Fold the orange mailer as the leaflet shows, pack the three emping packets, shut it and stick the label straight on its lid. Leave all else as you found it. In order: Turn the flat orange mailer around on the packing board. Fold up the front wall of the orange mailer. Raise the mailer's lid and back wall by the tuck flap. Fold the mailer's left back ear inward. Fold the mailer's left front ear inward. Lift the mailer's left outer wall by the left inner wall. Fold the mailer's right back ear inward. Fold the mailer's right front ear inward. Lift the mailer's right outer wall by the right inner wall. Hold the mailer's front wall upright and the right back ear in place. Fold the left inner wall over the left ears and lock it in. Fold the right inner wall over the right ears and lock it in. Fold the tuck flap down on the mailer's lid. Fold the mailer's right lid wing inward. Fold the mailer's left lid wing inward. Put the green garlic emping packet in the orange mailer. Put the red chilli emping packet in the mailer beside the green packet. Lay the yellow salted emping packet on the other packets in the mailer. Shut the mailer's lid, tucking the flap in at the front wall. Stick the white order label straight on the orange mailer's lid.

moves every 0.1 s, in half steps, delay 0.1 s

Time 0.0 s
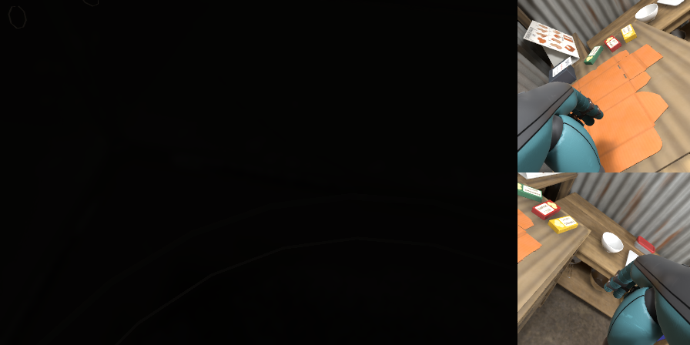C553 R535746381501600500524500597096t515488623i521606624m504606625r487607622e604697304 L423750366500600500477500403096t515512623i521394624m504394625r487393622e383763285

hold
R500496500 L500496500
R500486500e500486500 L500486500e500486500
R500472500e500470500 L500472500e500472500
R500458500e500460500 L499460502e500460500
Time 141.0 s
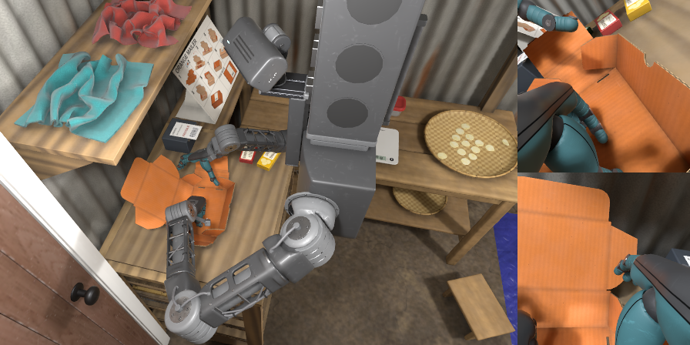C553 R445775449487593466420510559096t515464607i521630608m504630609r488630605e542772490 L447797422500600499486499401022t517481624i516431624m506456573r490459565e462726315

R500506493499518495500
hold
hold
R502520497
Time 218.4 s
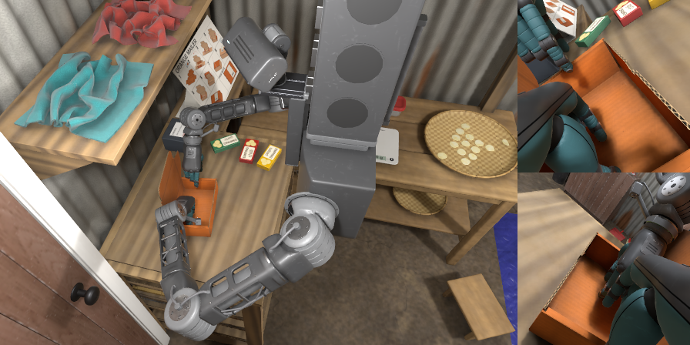C553 R444775454497600498483498401038t515510625i515582625m506544575r490540566e521746525 L438797423500600500493500400020t515477624i514428626m507457574r490460566e462726317

R491424480485564517500 Lt500508501i501501500
R492424479484564516500
R492422479484564516500
R492424479485566517500 Lt499508501
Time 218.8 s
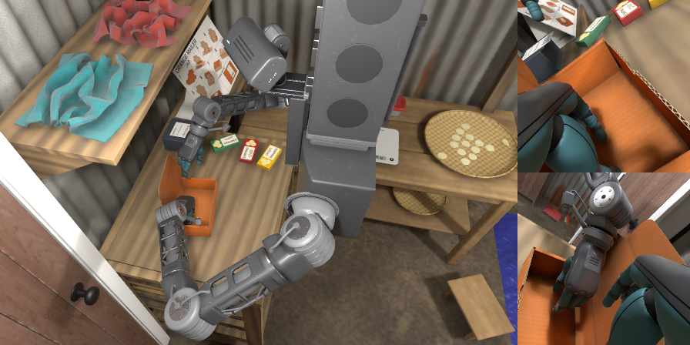C553 R441758450482598493442484420038t515510625i515582625m506544574r490540566e527746527 L438797423500600500493500400020t515477624i515428626m507457574r490460566e461726317

R493422477484566519500
R491424476483564518500 Li501502500
R487432478484562516500
R481446482486558512500 Lt499509501
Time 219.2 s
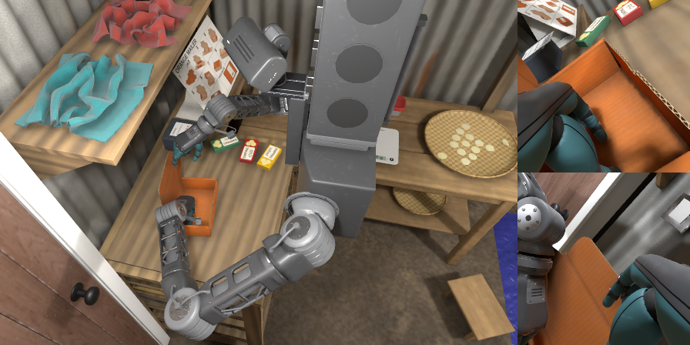C553 R439743446469595493418469452038t515510625i515582625m506544574r490540566e525750523 L438797423500600500493500400020t515477624i515428626m507457574r490460566e461726317

R474464482487554506500
R466480482489552503500
R459494483493552500500
R462502486496544500500 Lt498508501
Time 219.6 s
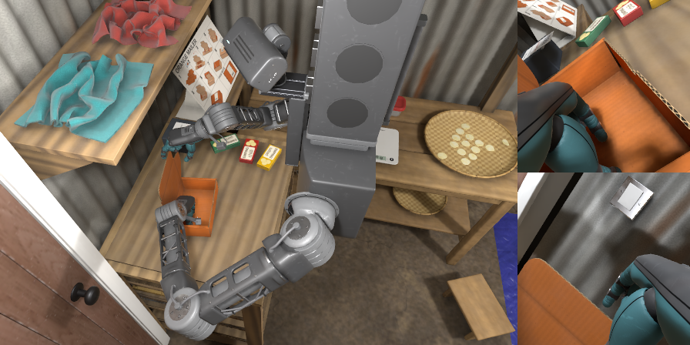C553 R431736443462593499407462496038t515510625i515582625m506544574r490540566e512756505 L438797423500600500493500400020t515478624i515428626m507457574r490460566e461726317

R479504492497524501500
R497504498500508500500
Li500503500
R501502498
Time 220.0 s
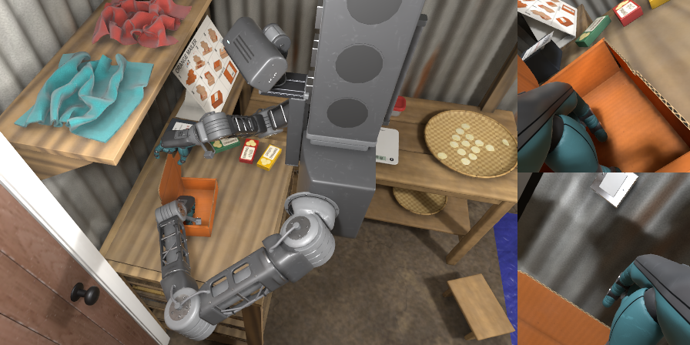C553 R428736442462593502408462506038t515510625i515582625m506543574r490540566e509756500 L438797423500600500493500400020t515478624i515428626m507457574r490460566e461726317

R503514499
R507540500 Li501502499
R523552500
R550534497
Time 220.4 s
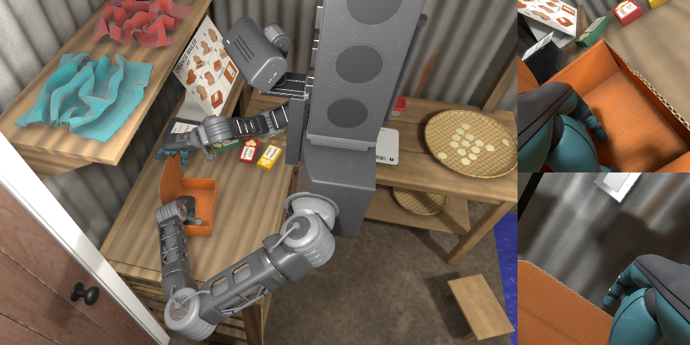C553 R430742442463593503408462506038t515510625i515583625m506544574r490540566e514758502 L438797423500600500493500400019t515477624i516430625m507457574r490460566e461726317

R568514496 Li500499500
R563510496 Lt499509501
R551516496 Li499498501
R544522496i500495500 Lt500509501
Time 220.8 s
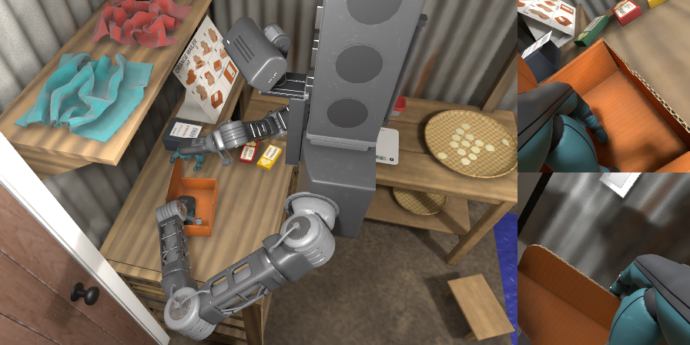C553 R442745441462592502408462506041t515510625i515590625m506543574r490540566e521761504 L439797423500600499493499400019t514477624i516430625m507457574r490460566e461726317

R535530495500500500500i500491500
R517534499501500503500i501488501 Lt501509501i499497501
R498532499501500505500i501486501 Li499496501
R484532500501500505500i501486500
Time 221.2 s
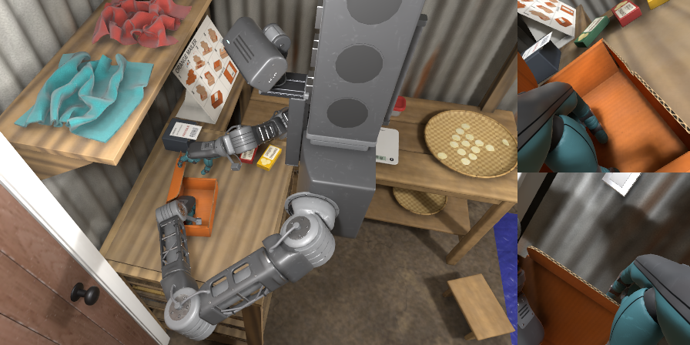C553 R446749441458591503409458506040t515510625i515587625m506543574r490540566e528763506 L439797423500600500493500400019t514478624i515431625m507457574r490460566e461726317

R471530501500500507500i501488500 Lt502509501i499495500
R459530503500500507500
R450532503500500504500 Li499495500
R444534504i501498500e484494500 Lt502509501i499496501
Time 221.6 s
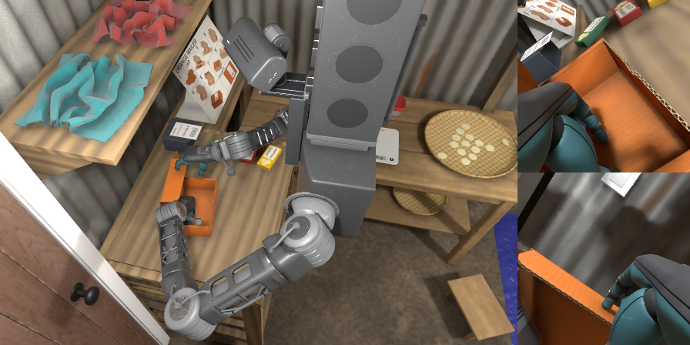C553 R437754441453588503412453506035t515511625i515578625m506543574r490540566e529762507 L438797423500600500493500400019t515477624i515429625m507457574r490460566e461726317

R440534504i501499500e476492497 Li499496501
R437534504500500493500
R437538504499500490500i500499500 Li499495501
R441538505500500488500i500499500
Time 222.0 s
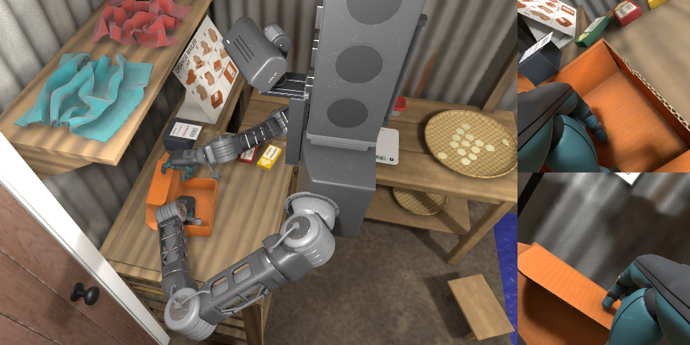C553 R425759442455589503411455506037t515511625i515581625m506543574r490540566e523761506 L438797423500600500493500400020t515478624i515430625m507457574r490460566e462726317

R464526502500500488500i500499500
R510488499 Lt502509502i499495501
R546458497
R558448497
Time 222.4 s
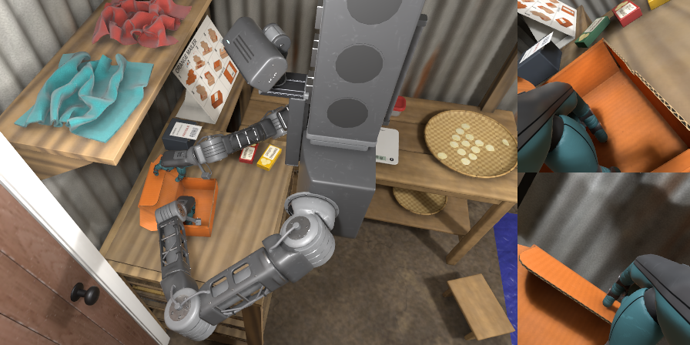C553 R423759442459591502409459506037t515511625i515583625m506543574r490540566e520761504 L438797423500600501493501400019t515477624i515429625m507457574r490460566e462726317

R546448497e491494507
R523444497
R503450499i500501501
R498470499i500502500 Li499495500
